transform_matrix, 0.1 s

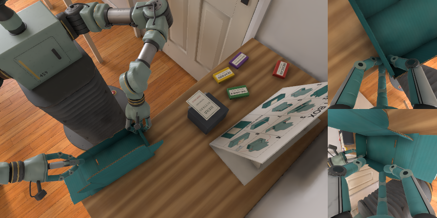R 522 -135 111, 24 67 -70, -49 -54 -68, 33, tips 0 -51 147, 11 6 147, -9 5 147. L 544 125 30, 23 -27 -94, -12 -96 24, 8, tips 0 20 146, 7 -4 145, -7 -5 145. Base. Camera 854 57 804, -37 23 -90, 65 76 -7
right matrix: 0.841 -0.486 0.236 0.522 -0.503 -0.545 0.671 -0.135 -0.198 -0.683 -0.703 0.111; gripper: 0.033; thumb: 0.000 -0.051 0.147; index: 0.011 0.006 0.147; middle: -0.009 0.005 0.147
left matrix: 0.965 -0.123 0.231 0.544 -0.059 -0.962 -0.266 0.125 0.255 0.243 -0.936 0.030; gripper: 0.008; thumb: 0.000 0.020 0.146; index: 0.007 -0.004 0.145; middle: -0.007 -0.005 0.145
base: 0.000 0.000 0.000

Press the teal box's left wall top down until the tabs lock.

right matrix: 0.841 -0.487 0.236 0.523 -0.503 -0.545 0.671 -0.135 -0.198 -0.683 -0.703 0.111; gripper: 0.026; index: 0.006 0.003 0.147; middle: -0.004 0.002 0.147
left matrix: 0.965 -0.123 0.231 0.543 -0.059 -0.962 -0.267 0.125 0.256 0.244 -0.935 0.030; gripper: 0.005; thumb: 0.000 0.018 0.145; index: 0.006 -0.004 0.145; middle: -0.007 -0.004 0.145
